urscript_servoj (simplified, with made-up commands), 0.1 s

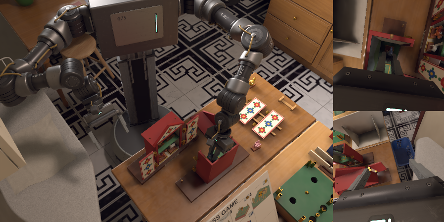R joints 87 45 -76 134 -81 -35 -28, 542 -205 341, 66 24 -71, 34 -94 0, 110. L joints 98 23 -126 82 -40 7 -96, 641 177 175, 21 -24 -95, -92 -37 -11, 15. Torso joints 822. Base. Camera 1151 -151 1314, -56 15 -82, 27 96 -1
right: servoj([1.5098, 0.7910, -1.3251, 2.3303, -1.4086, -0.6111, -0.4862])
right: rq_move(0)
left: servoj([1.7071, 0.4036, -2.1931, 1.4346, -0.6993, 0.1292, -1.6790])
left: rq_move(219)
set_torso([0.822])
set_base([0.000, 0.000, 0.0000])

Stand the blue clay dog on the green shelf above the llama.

left: servoj([1.7044, 0.4025, -2.1937, 1.4306, -0.6982, 0.1304, -1.6808])
left: rq_move(233)
set_base([0.000, 0.000, -0.0001])
